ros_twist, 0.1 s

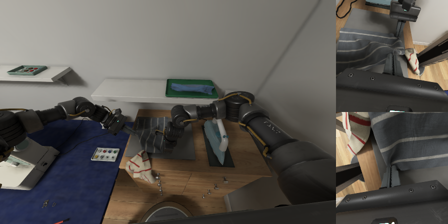R 445 -9 893, 3 27 -96, 99 -11 0, 2. L 519 161 980, -22 -76 -62, -96 28 0, 2. Base. Head -5 45. Camera 131 -7 1524, 70 -6 -71, -9 -100 0

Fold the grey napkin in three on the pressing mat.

right_twist: {linear: {x: 0.000, y: 0.000, z: 0.000}, angular: {x: 0.00, y: 0.00, z: 0.00}}
right_gripper: {position: 0.003}
left_twist: {linear: {x: 0.025, y: -0.042, z: -0.009}, angular: {x: 0.08, y: -0.09, z: 0.00}}
left_gripper: {position: 0.003}
cmd_vel: {linear: {x: 0.000, y: 0.000}, angular: {z: 0.00}}
head: {pan: 0.00, tilt: 0.00}
